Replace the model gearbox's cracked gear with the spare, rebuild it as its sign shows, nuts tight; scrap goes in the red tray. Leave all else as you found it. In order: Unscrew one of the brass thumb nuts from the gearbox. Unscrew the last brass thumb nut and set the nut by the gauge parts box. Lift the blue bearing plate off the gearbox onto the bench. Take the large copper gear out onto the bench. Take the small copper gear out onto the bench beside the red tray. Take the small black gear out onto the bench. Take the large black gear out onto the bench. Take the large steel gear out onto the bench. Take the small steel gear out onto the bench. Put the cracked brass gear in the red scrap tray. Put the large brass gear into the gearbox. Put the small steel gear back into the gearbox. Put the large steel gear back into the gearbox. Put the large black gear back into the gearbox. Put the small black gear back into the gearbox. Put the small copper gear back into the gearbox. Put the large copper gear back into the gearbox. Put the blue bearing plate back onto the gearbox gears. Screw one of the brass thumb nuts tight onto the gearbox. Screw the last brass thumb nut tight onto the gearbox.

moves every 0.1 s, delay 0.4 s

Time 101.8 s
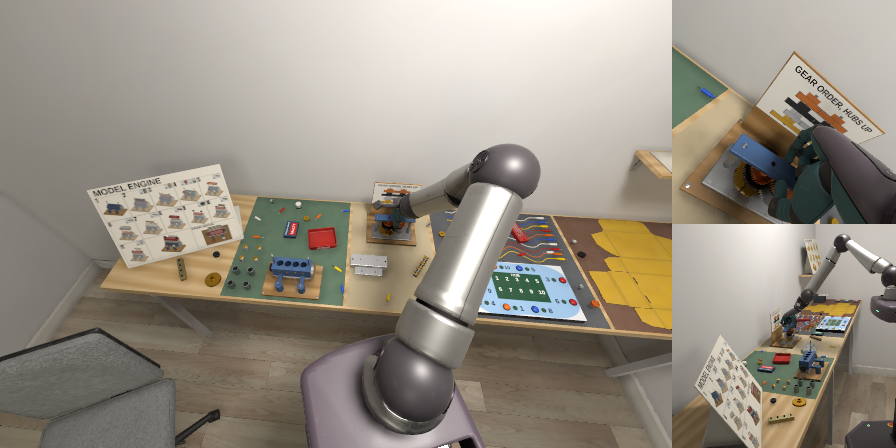C551 R556695413500600502510498599013t517527607i517565608m506544566r490540558l479539553e568572333

R507488468
R511493452r500502499l500501499
R513496440e549495456
R514498434
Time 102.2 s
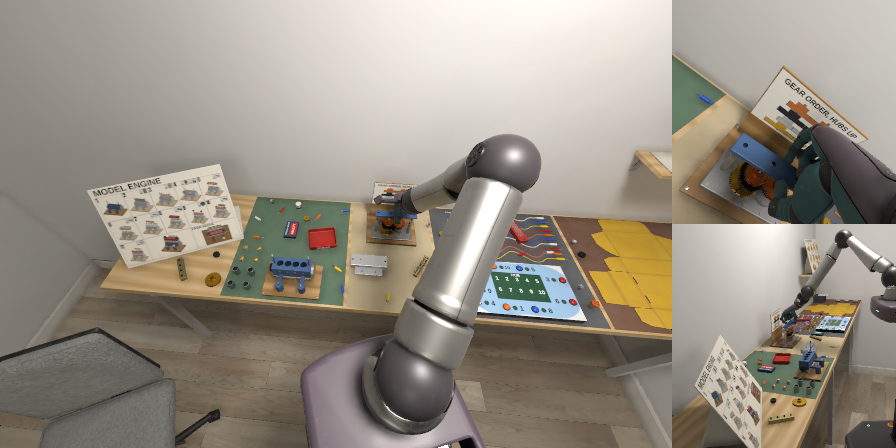C551 R556689412500600502510498599013t517527607i517566608m506544564r490541557l479540552e564567331

R514498432
R514498431
R514498431
R514501431e534502443
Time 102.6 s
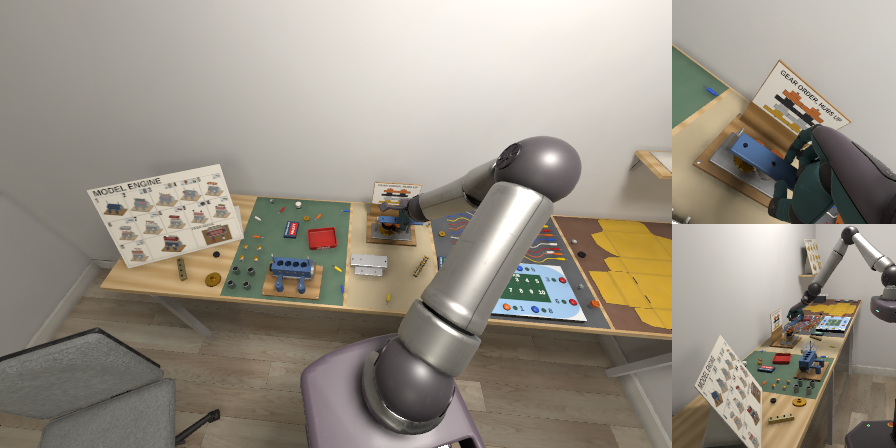C551 R559686400500600502510498599013t517527607i517566608m506545562r490543556l478542551e573563322

R514505432
R513516436
R511530444
R508545457
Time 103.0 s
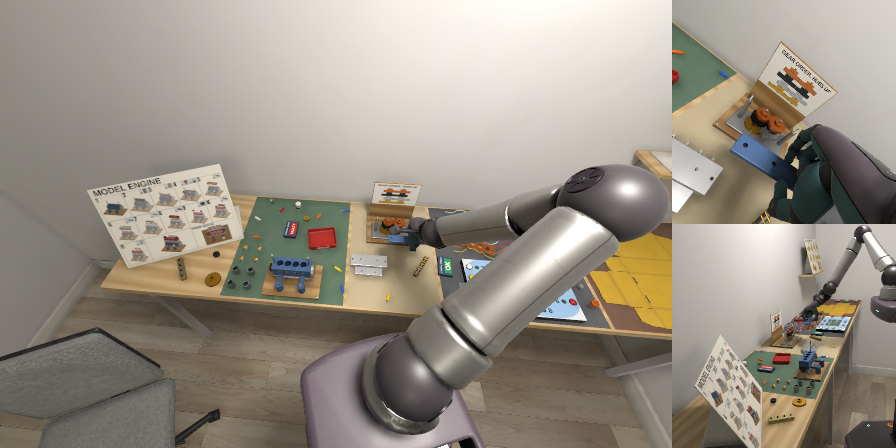C551 R564686378501600502510498599013t517527607i517566608m506545562r490543556l478542550e587562305

R505555470e540566482
R502558482
R501555490
R500548495
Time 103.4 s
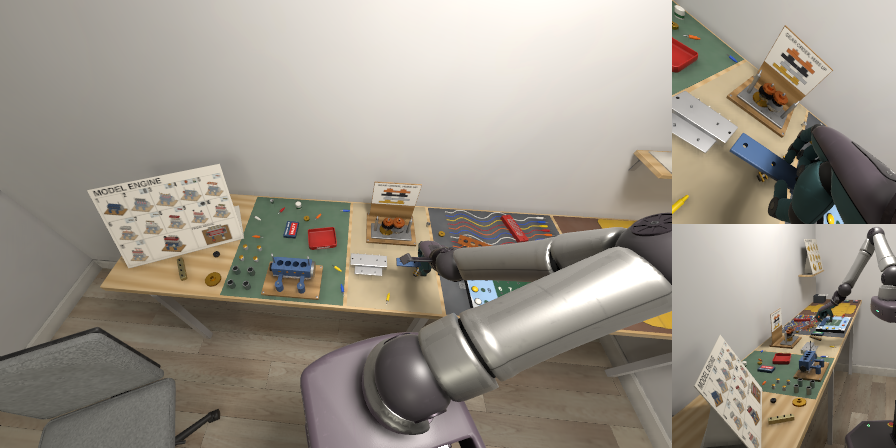C551 R569690358500600502510498599013t517527607i517566608m506545562r490543556l478542550e599567288

R499539498
R499529499
R499519500
Rt500503498i501495498
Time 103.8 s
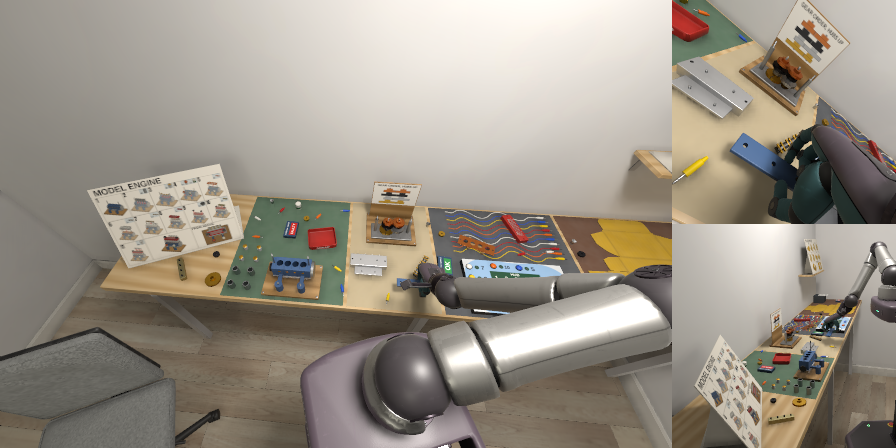C551 R570708350500600502510498599013t517527607i517566608m506545562r490543556l478542550e610588284

Rt501500500i500499500
R499499499t500498500i500502500
Rt499495500i499504500
Rt498492501i499508500m500499503r500499502l500499501
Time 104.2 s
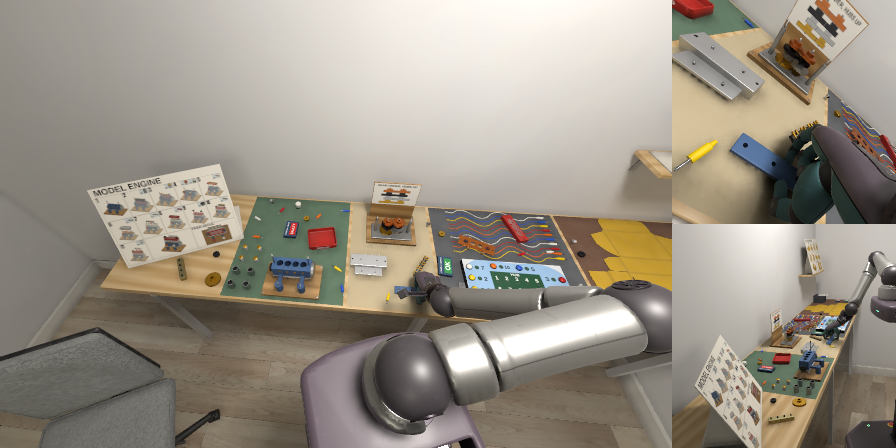C551 R570719350500600502510498599013t517527607i517566608m506545562r490543556l478542550e613599285

Rt499495500i499506500m500499507r500496504l501498505
Rt500498499m500498507r500499505l500499504
Rt500501499m500500506r500499503l501498504
R500498500m500500505r500500502l501499504
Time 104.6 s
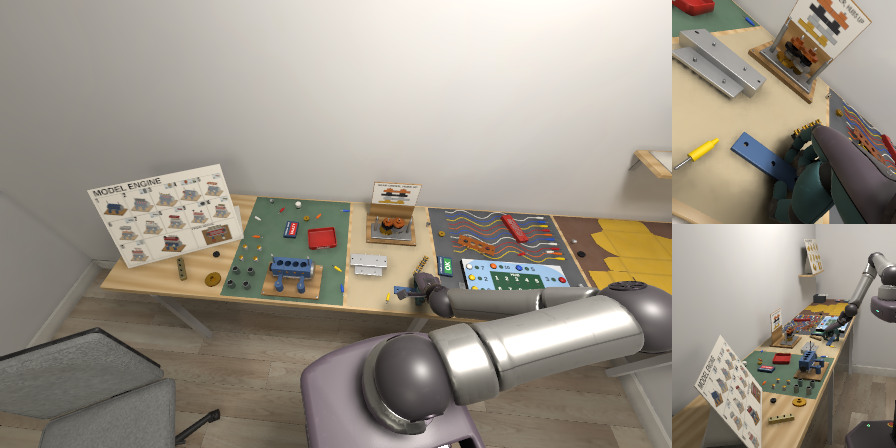C551 R570720350500600502510498600017t517524607i517568608m506545562r490543556l478542550e613600286

R500490500m500501504r500500502l501499504e499492496
R499478500500499500500r500500502
R499463501500495500500r500500502
R499452503500490500500t501505500i501495500r500499503l500500501
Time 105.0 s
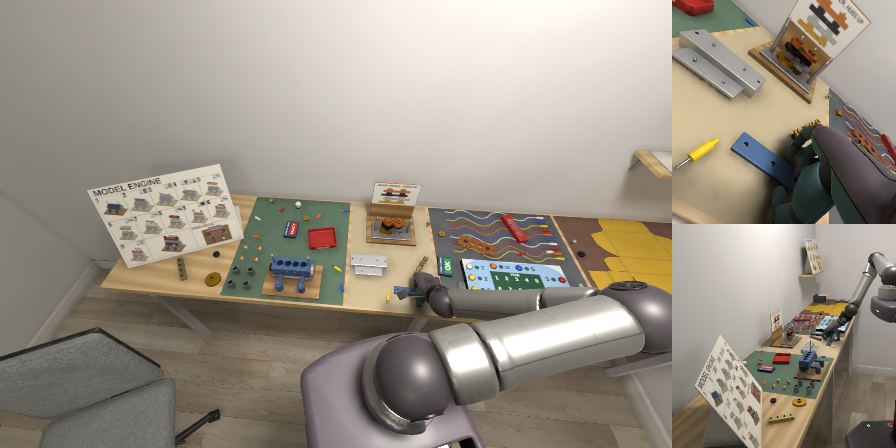C551 R570720350500600502510498599024t516520606i516574608m506543570r490541561l478540555e613600286

R497444511500485500500
R496442521500482500500i501495500r500500502
R493451536500480500500t500502500
R491464550500480500500t500501500
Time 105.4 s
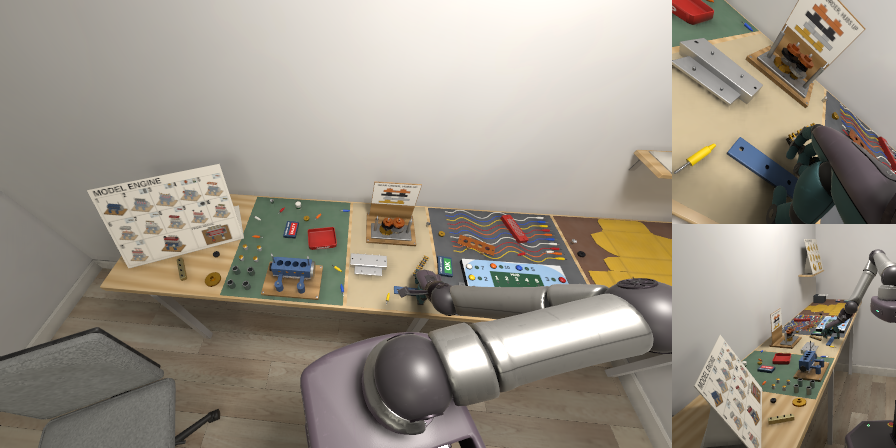C551 R570714350500600502508498600024t516520606i516574608m506544574r490541563l479539559e612594284

R490478561500480500500t500500499i500497499m500500499r500500499
R489489566500480500500t500501500i500500499m500500501r499500500
R489495568500480500500m500500501r500500501
R488498569500480500500i500501500r500500501
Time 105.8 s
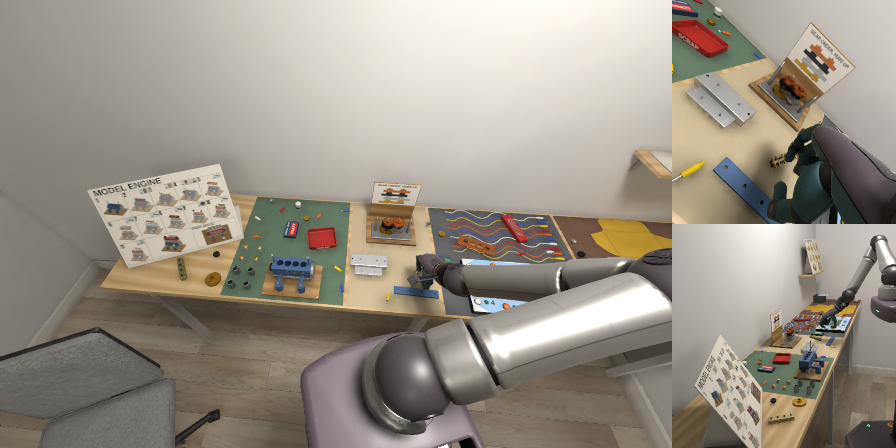C551 R569697356500600502490498600016t517525606i517568608m506544574r490540566l479539560e604574285

R489499569501480500500
R489499568501480500500e488526546
R489500565501481500500e487528544
R490500560501482500500e486529542
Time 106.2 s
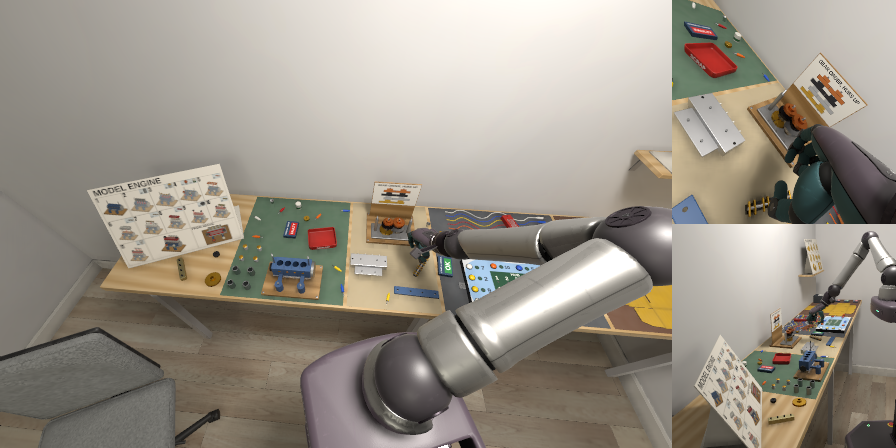C551 R566691376500600502468498595014t517526606i517567607m506544575r490540566l479539560e597571299

R491503549500485500500
R494505536500488500500
R496505521
hold
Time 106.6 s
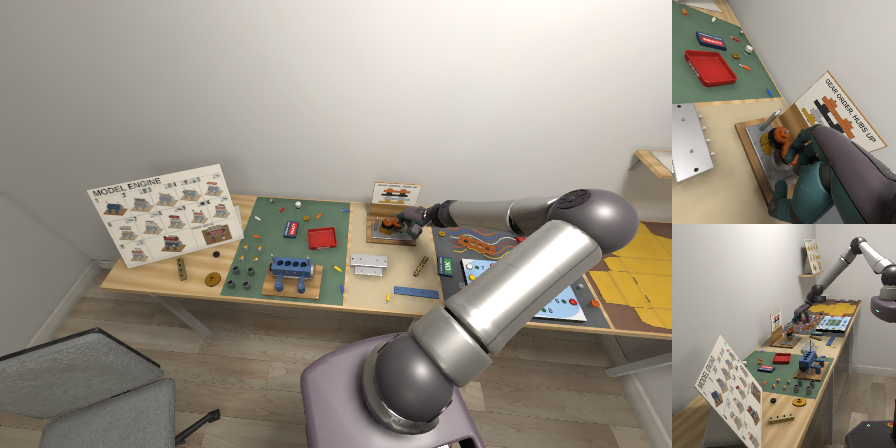C551 R563691398499600502448498585014t517527606i517568607m506544575r490540566l479539560e593578314

R499501502501499500500
hold
hold
R499499499
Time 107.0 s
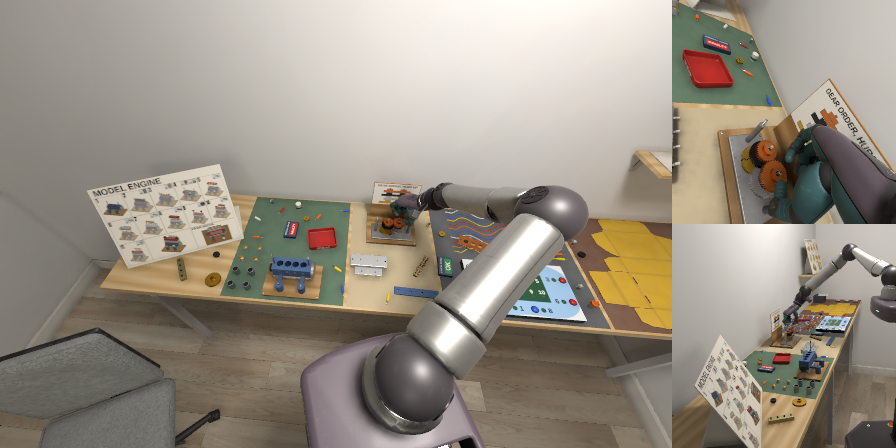C551 R561693412499600501436498577014t517527606i517568607m506544575r490540566l479539560e590587324

hold
hold
R499498499
hold
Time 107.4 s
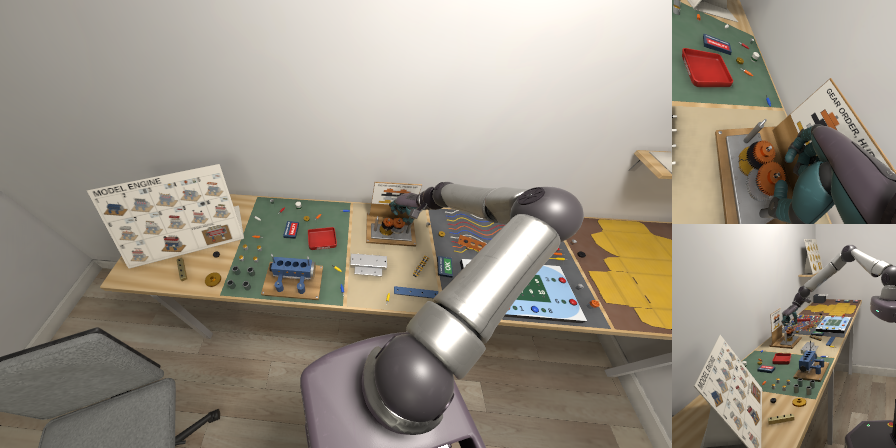C551 R561693413499600502435498576014t517527606i517568607m506544575r490540566l479539560e590588324

hold
R499499499
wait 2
R499507499
R499515499
R500518499
R500516499
R500511499
R499507499t500505500i500496501
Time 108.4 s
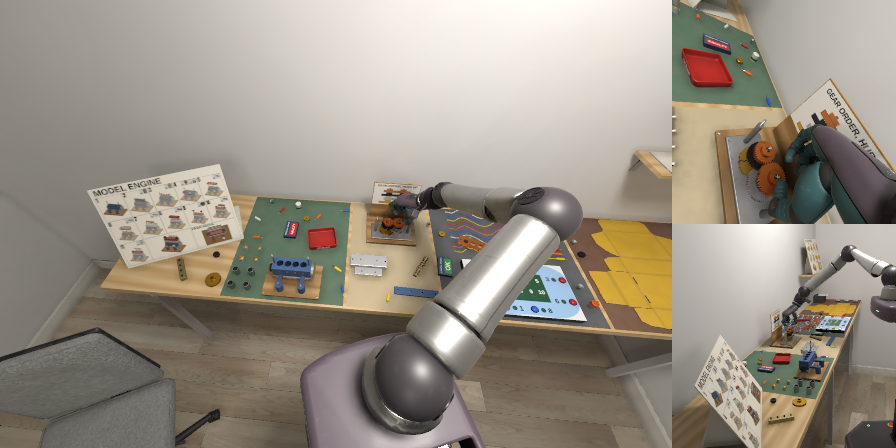C551 R561694413499600502435498576014t517527606i517568607m506544575r490540566l479539560e590588324

hold
R499501499500501500500i500495500
Rt501497500i501495500
R499500499500500500500i501495500
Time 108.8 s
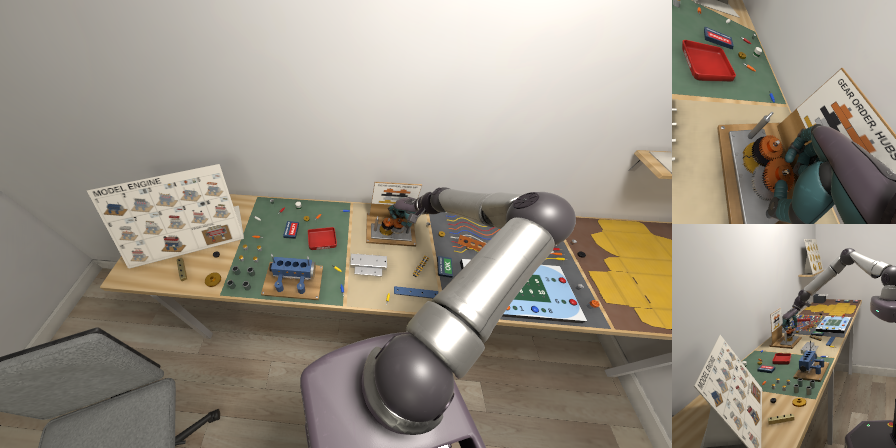C551 R561700413499600502435498576014t517527606i517567607m506544575r490540566l479539560e590592326

Rt500498500i500499500
Rt500504499i500498499m500500498r500500499l500500499
Rt501508498i501495497m500500497r500500497l501500497
Rt500508497i501494496m500500497
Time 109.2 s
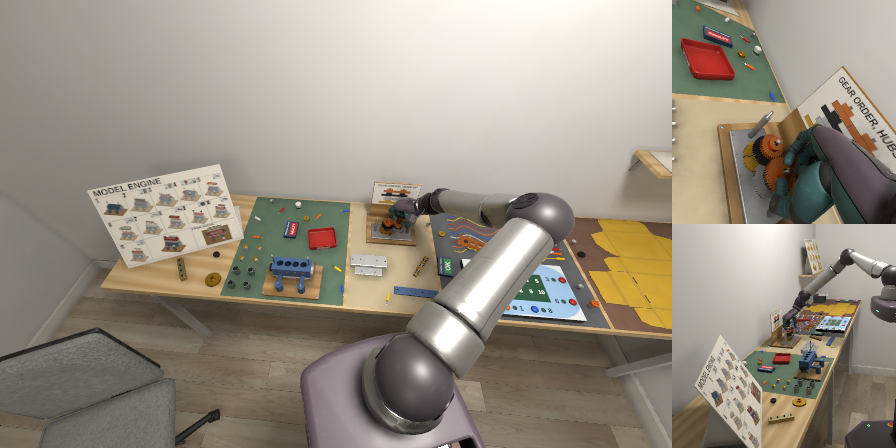C551 R561700413498600502436498577009t517529606i518561608m506544575r490540566l479539560e590593326

Rm500500497r500500497l501501497
Rt501508497i502491496m500500497r500500497
Rm500500497r500500497l500500498
Ri502489495m500500497r500500497l500500498
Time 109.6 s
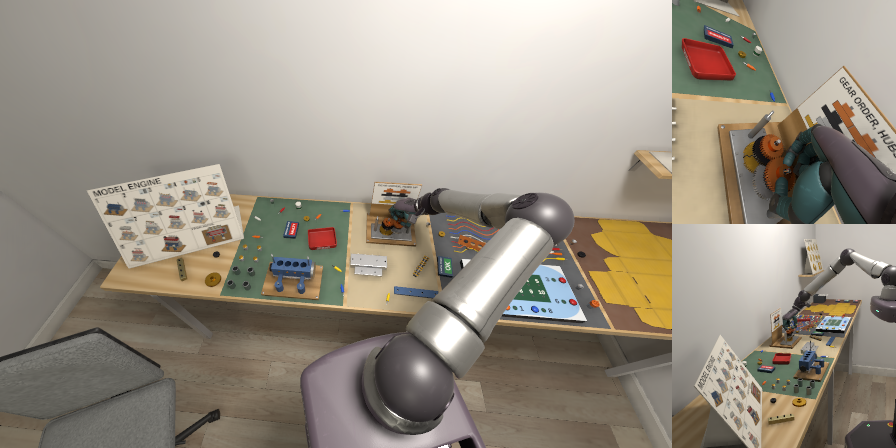C551 R561700413499600502435498576007t518530606i518561608m506544572r490540564l479539558e590593326

R499497499t500508496m500500497r500500497l500500498
R499492499m500500497r500501497l500501498
R499483499m500500497l500501498
R501473498
R509465497t501508496m500501498r500501498l500501499
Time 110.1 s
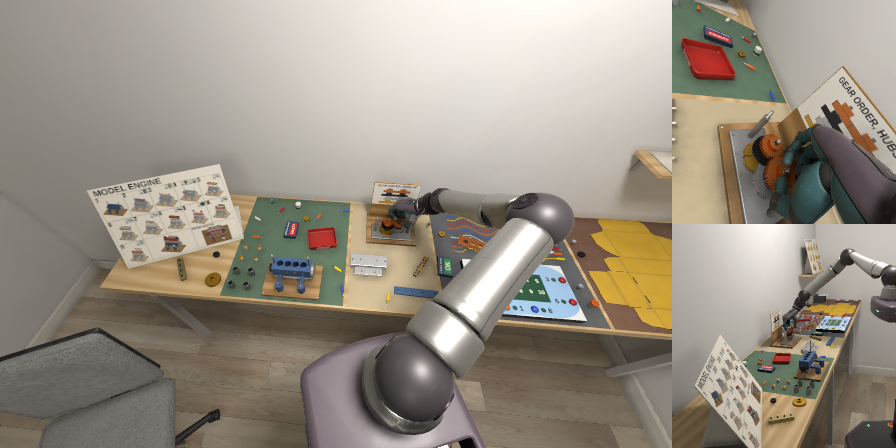C551 R561700413499600502435498576006t518531606i519561608m506544568r490540560l479540554e590593326

R521463495
R540472493
R556485490m500500499r499502499l500501499
R563504488
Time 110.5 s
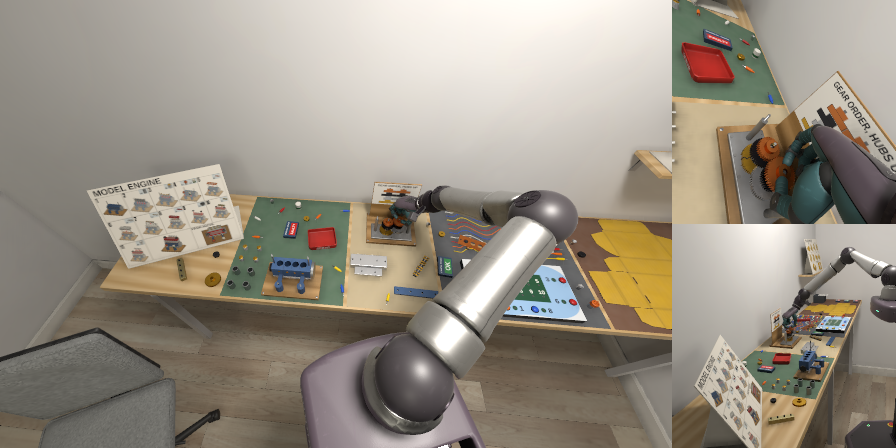C551 R561696413499600502435498576006t518531607i519561608m506544564r490541558l478541552e590590325

R562521489
R550539491
R537553493
R522559494
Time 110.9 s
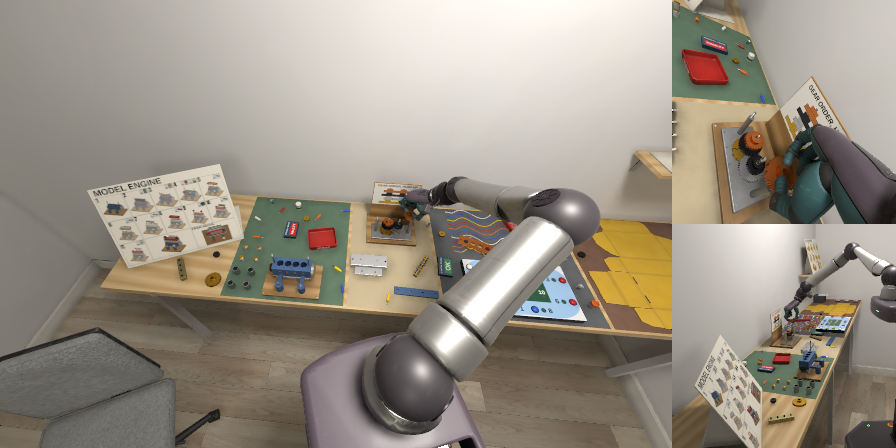C551 R571687411499600502435498576007t518531607i519561608m506545563r490542556l478542551e593585319

R512558496
R505550497
R501539498
R500526498
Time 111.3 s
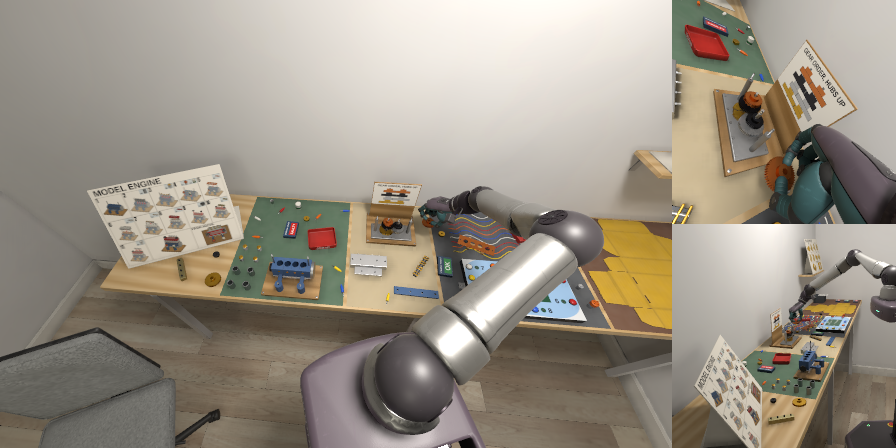C551 R588697409498600502435498576007t518531607i519561608m506545563r490543556l478542551e599597317

R499515499t500506497i501492496
R500506499t500502499i500497499
R499501499t500499500i500501500
R499498499t500496501i500503500
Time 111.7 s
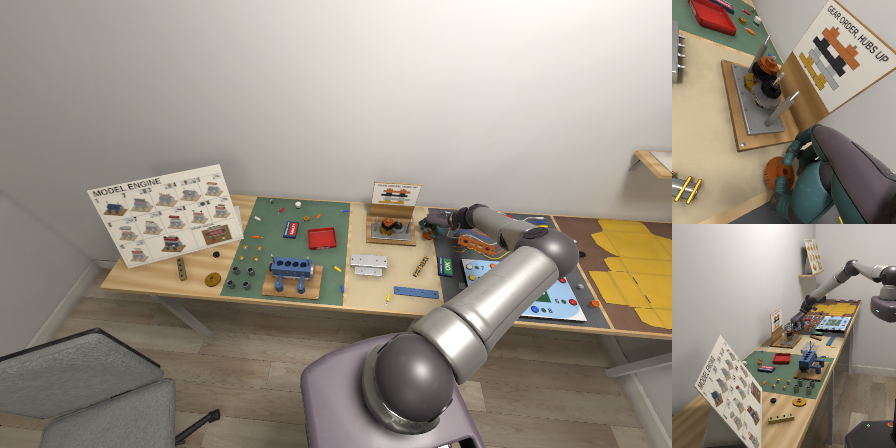C551 R592714408498600501435498576007t518531607i519561608m506545563r490543556l478542551e600610319

Rt500494500i500505500
Rt499495499i499506499m500499505r500498504l501498503
Rt499499499i499504499m500499506r500499504l501497505
Rm500500507r500498507l501497505
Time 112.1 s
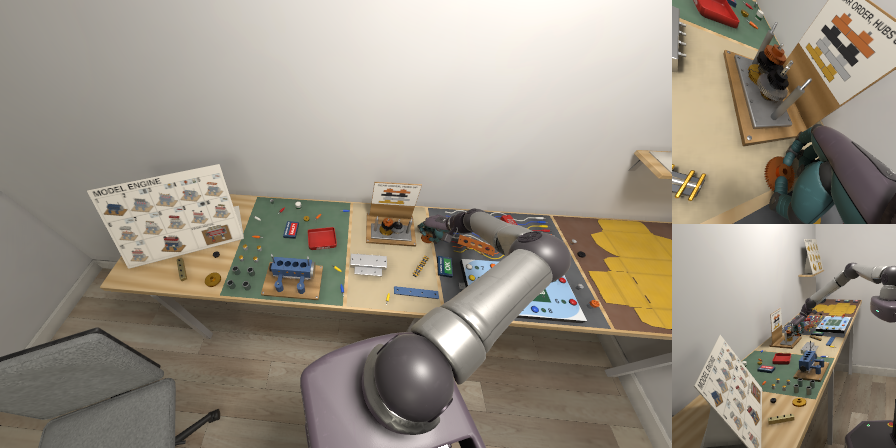C551 R592718408498600502435498576008t518531607i518562609m506545563r490543556l478542551e600614319

Rm500500506r500500504l500499504
R500493499m500500505r500500503l500500504
R500483499r500500502
R498467499m500500502r500500502
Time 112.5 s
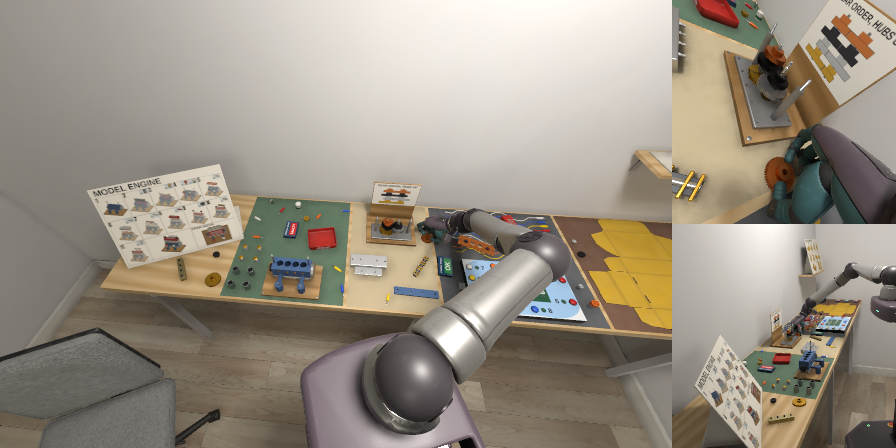C551 R592718408499600502435498576016t517525606i517568608m506544567r490541559l478540553e600613319

R494452499r500500502l501500501
R486443501t500502500i500499500r500499502
R474441502t500504499i500496499m500500498r500499499l501500499
R459450505t500501500i500499500m499500500r500499500l501500500
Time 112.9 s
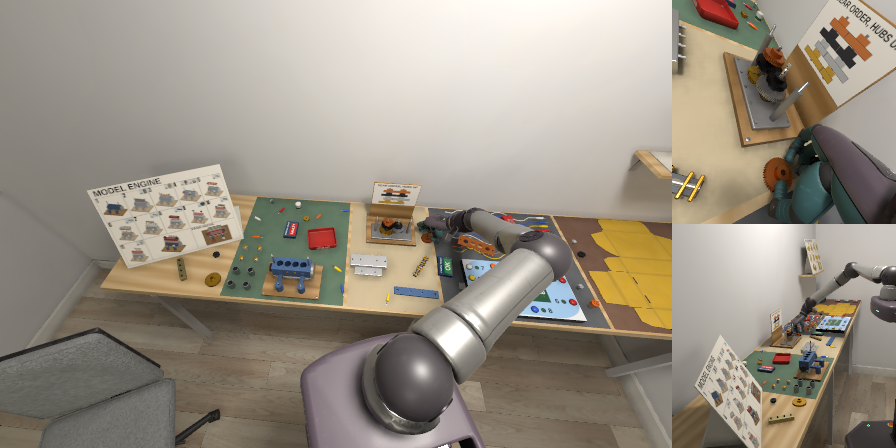C551 R592716408499600502435498576015t517526606i517568607m506544573r490541564l478539559e600612319

R445466506t501504499i501496499m500500498r500500499l500500499
R435481508t500499500i500499500m500500501r500500501l500500501
R430491508t500503499i500496499m500500499r500501499l500500499
R431497508t500498501i500502501m500500502r500500501l500500501
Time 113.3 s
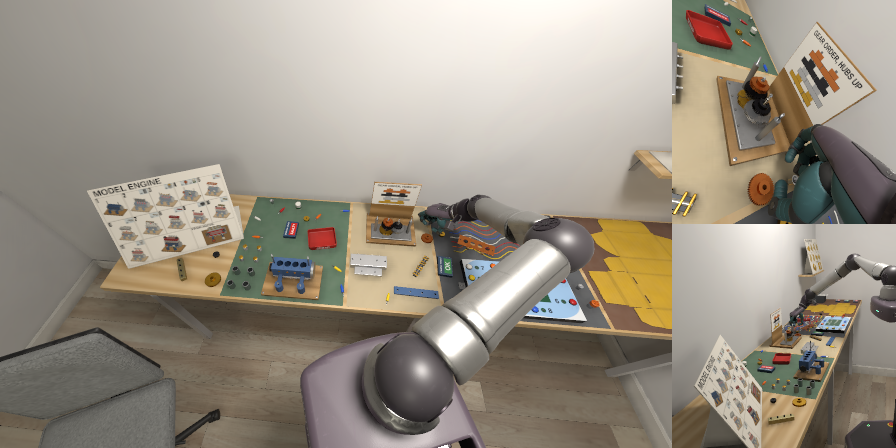C551 R588700409499600502436498576012t517528606i517567607m506544574r490540565l479539559e599598317

R435502507i500502501m500500501
R448508505
R467516503
R484520501
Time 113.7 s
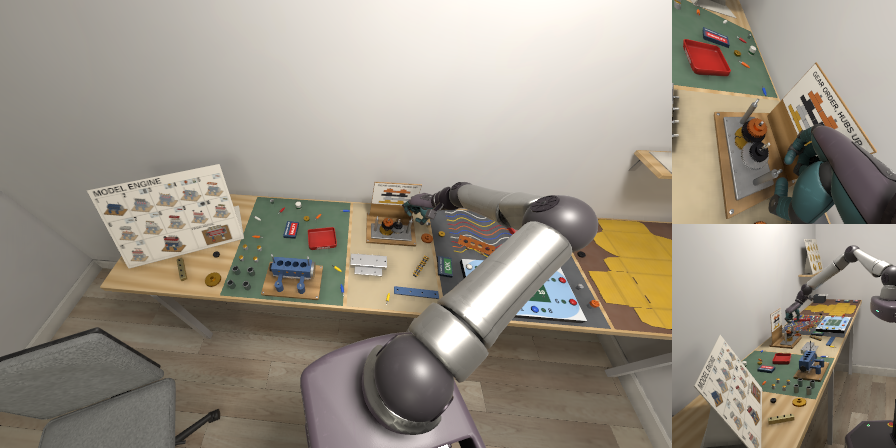C551 R570692411499600502435498576009t517530606i518564607m506543573r490540565l479539559e593588321

R495519500
R498514499
R499509499
R499505499
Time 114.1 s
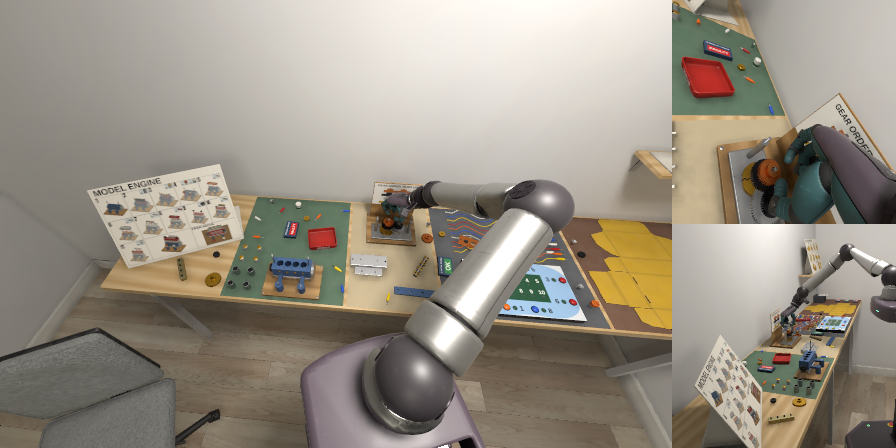C551 R552694414499600501435498576012t518528606i518566608m506543574r490540566l478539560e586586327

hold
Rt500505500i500495500
hold
Rt500503500i500495500
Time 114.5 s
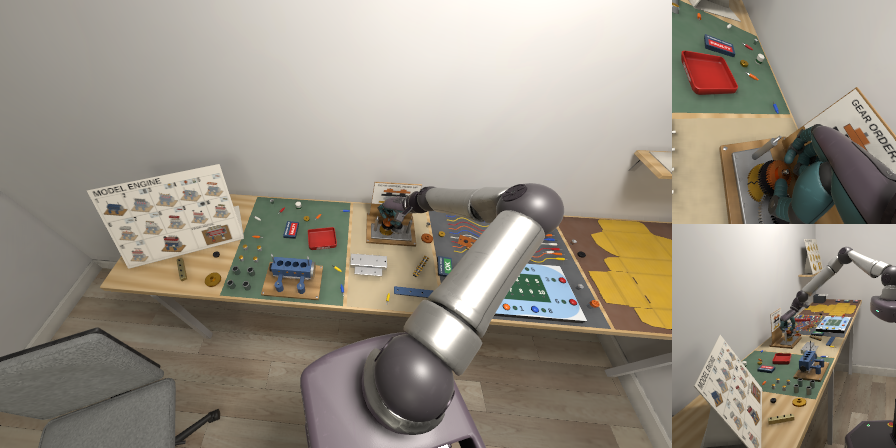C551 R551699414499600502435498576012t518528607i518566608m506543574r490540566l478539560e586590329

Rt500498500
Rt500501499i500497499l501500499
Rt500505497i501495497m500500497r500500497l501500497
Rt500508497i501494497
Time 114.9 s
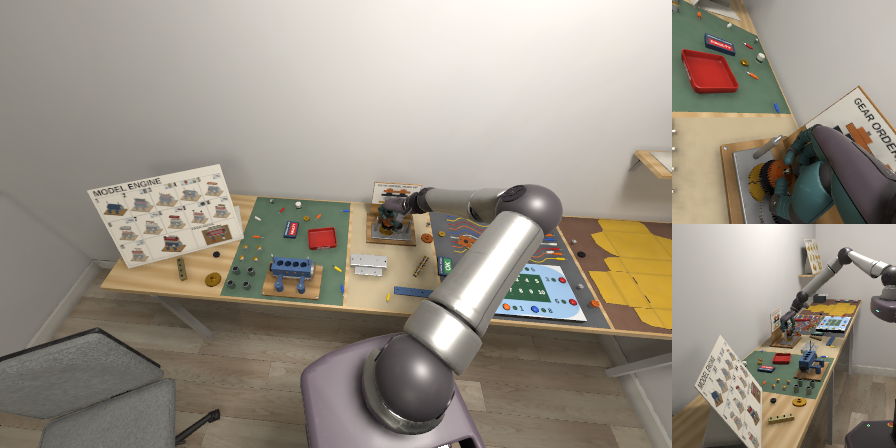C551 R551700414499600502435498576008t517530607i518562608m506543574r490540566l478539560e586591329

Ri501494497m500500497r500500497l501500497
Rt501508497i502492497m500500497r500500497l501500497
R499496499m500500497
R499492499m500500497r500500497l500500498
R499483499m500500497r500501497l500500498
R497474498
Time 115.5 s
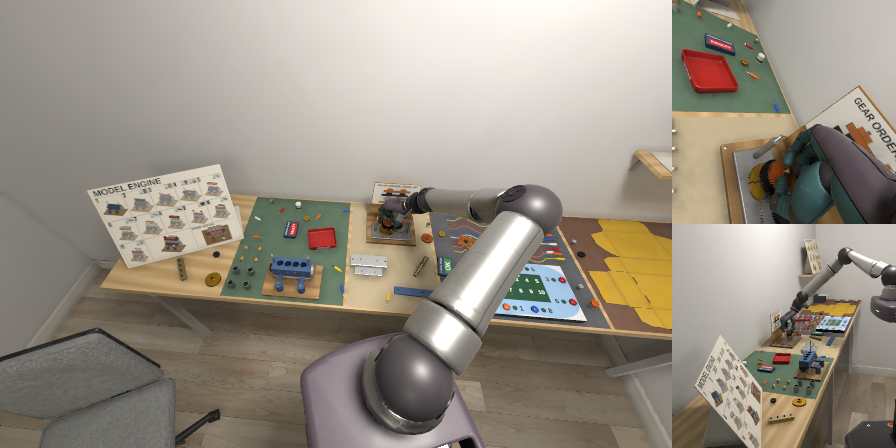C551 R551700414499600502435498576007t517531606i518561608m506543571r490540563l479539557e586591329

R485471495500498500500m500500497r500501498l500501498
R470474491500496500500
R451483486500494500500
R440491483500493500500m500501498r500501499l500501499
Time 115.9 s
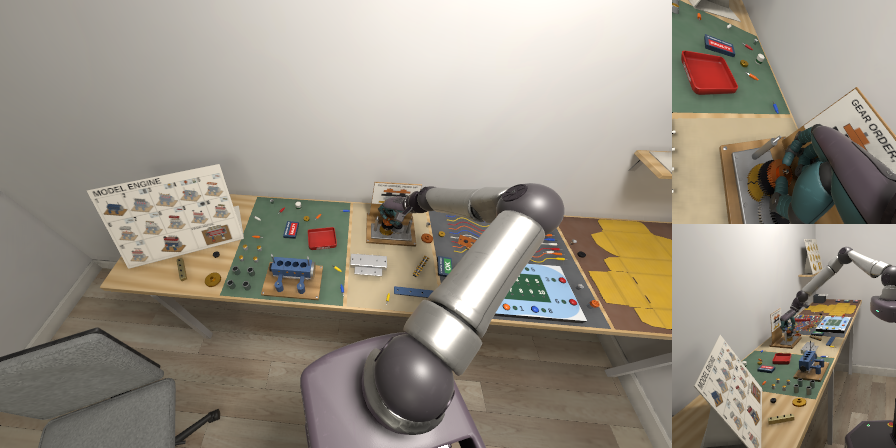C551 R551698414499600502435498576006t518531607i519561608m506543567r490540559l479539554e586589329

R434502481500492500500
R435512481500492500500
R444530483500492500500m500501500r499501499l500501499
R457546486500492500500
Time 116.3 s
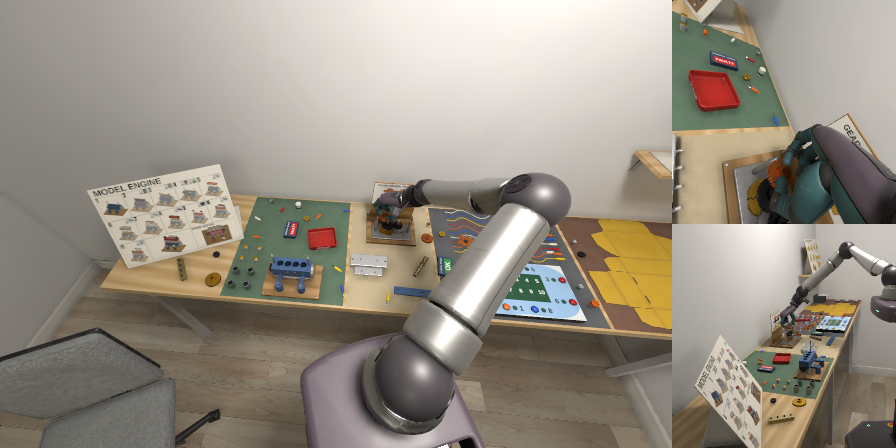C551 R543690412498600502433498574006t518531607i519561608m506543564r490541557l479540552e583582328

R472555490500493500500
R484557494500494500500
R493549496501496500500
R497539498
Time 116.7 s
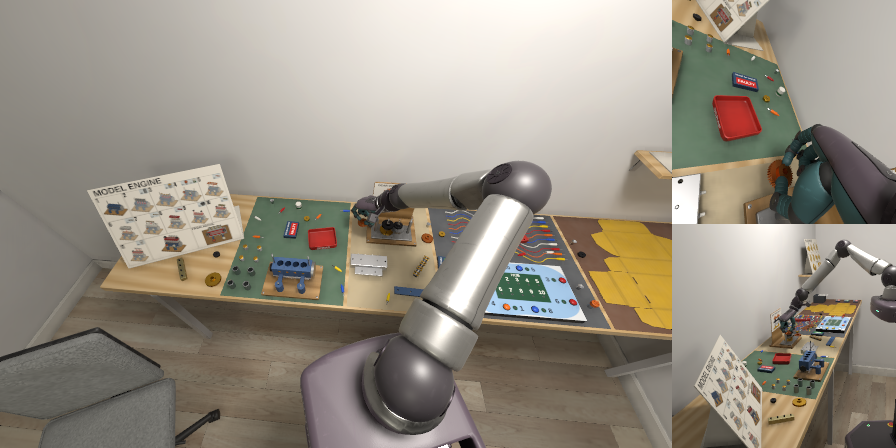C551 R523693407498600501427498568007t518531607i519561608m506545563r490542556l478541551e576581333

R499526499
R500515499t501506497i500494496r500501500
Rt500502499i500498499r500501500
R500501499t500499500i500501500r500499500
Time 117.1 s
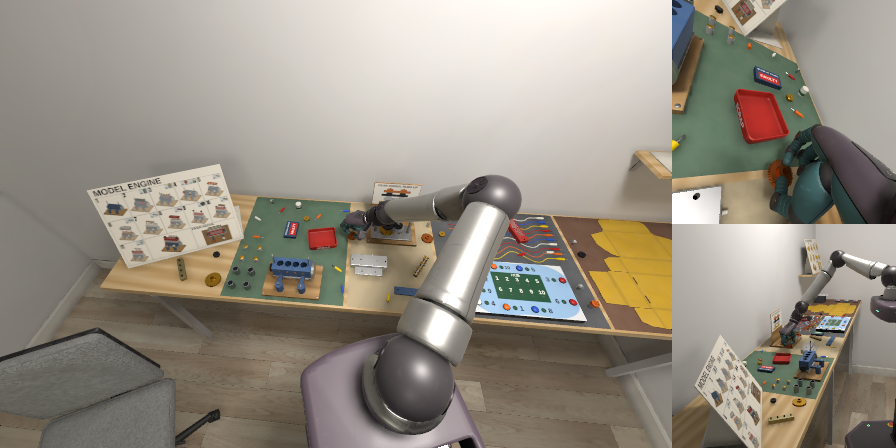C551 R516711404498600501422498563007t518531607i519561608m506545563r490542556l478542550e575596340

Rt500496500i501503500r500499500
Rt499494501i500505500
Rt499495500i499506500m500499505r500499504l501498502
Rt499499499i498504499m500498507l501498505
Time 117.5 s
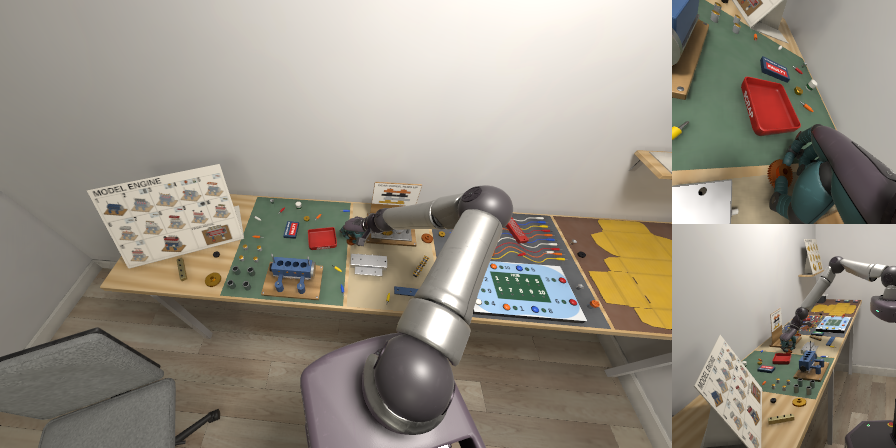C551 R516718404498600502422498562007t518531607i518561608m506545563r490543556l478542550e576602341

Ri499501499m500498508r500499507l500499504
Rm500500506l500499506
Rr500500504
Rm500500502r500500502
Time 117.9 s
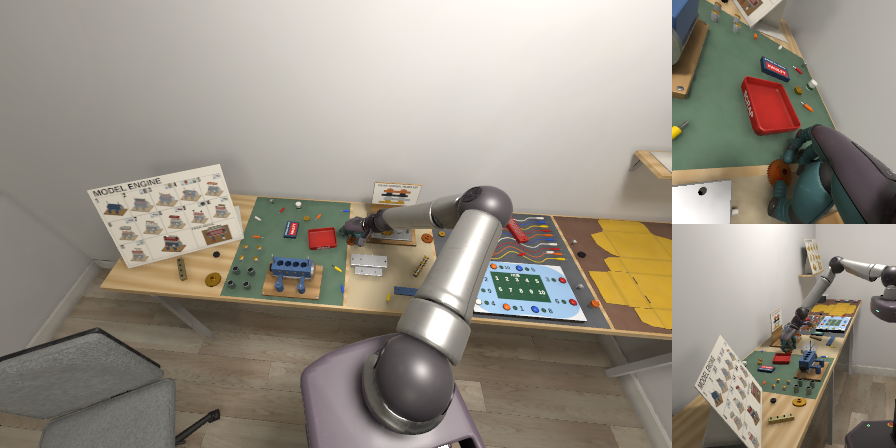C551 R516718404498600502422498562015t517526607i519567608m506545564r490541557l478541551e576602341

Rr500500502l501500502
R501499499m500500501
hold
hold
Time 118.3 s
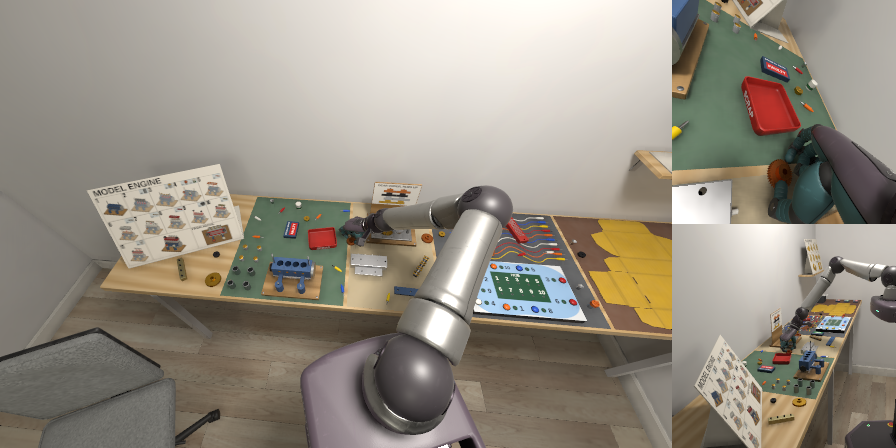C551 R516718404498600502422498562015t517526606i517568608m506544573r490540564l478539558e576602341

hold
R500488498
R500475499
R503457499500502500500
R507444500500504500500
R518438502500506500500t500503499i500497499m500500499r500500499l500500499
